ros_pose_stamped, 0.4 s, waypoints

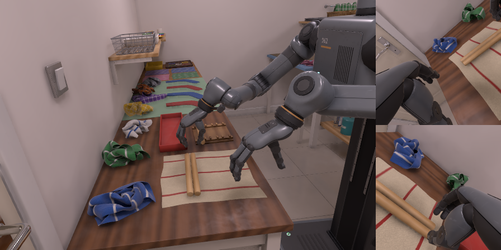R 608 -46 883, 0 0 -100, 100 3 0, 34, tips 17 23 123, 26 72 125, 6 74 124, -15 74 121. L 456 269 962, -1 1 -100, -100 1 1, 96, tips 17 13 122, 29 -106 123, 6 -107 125, -18 -107 121. Base. Camera 632 783 1325, -1 -91 -41, -100 5 -8
right_pose: {position: {x: 0.6076, y: -0.0462, z: 0.8829}, orientation: {x: 0.697, y: 0.718, z: 0.000, w: 0.002}}
right_gripper: {position: 0.0336}
right_thumb: {thumb_x: 0.0171, thumb_y: 0.0226, thumb_z: 0.1232}
right_index: {index_x: 0.0258, index_y: 0.0718, index_z: 0.1246}
right_middle: {middle_x: 0.0056, middle_y: 0.0737, middle_z: 0.1243}
right_ring: {ring_x: -0.0150, ring_y: 0.0739, ring_z: 0.1213}
left_pose: {position: {x: 0.4561, y: 0.2688, z: 0.9621}, orientation: {x: 0.704, y: -0.710, z: -0.006, w: 0.001}}
left_gripper: {position: 0.0960}
left_thumb: {thumb_x: 0.0169, thumb_y: 0.0127, thumb_z: 0.1220}
left_index: {index_x: 0.0291, index_y: -0.1060, index_z: 0.1235}
left_middle: {middle_x: 0.0056, middle_y: -0.1069, middle_z: 0.1246}
left_ring: {ring_x: -0.0180, ring_y: -0.1070, ring_z: 0.1210}
base: {forward: 0.0000, left: 0.0000, turn_left: 0.000}

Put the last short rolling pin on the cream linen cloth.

right_pose: {position: {x: 0.5943, y: -0.1192, z: 0.8859}, orientation: {x: 0.696, y: 0.718, z: -0.002, w: 0.001}}
right_gripper: {position: 0.0353}
right_thumb: {thumb_x: 0.0171, thumb_y: 0.0208, thumb_z: 0.1234}
right_index: {index_x: 0.0259, index_y: 0.0731, index_z: 0.1250}
right_ring: {ring_x: -0.0154, ring_y: 0.0737, ring_z: 0.1213}
left_pose: {position: {x: 0.4563, y: 0.2688, z: 0.9621}, orientation: {x: 0.704, y: -0.710, z: -0.006, w: 0.000}}
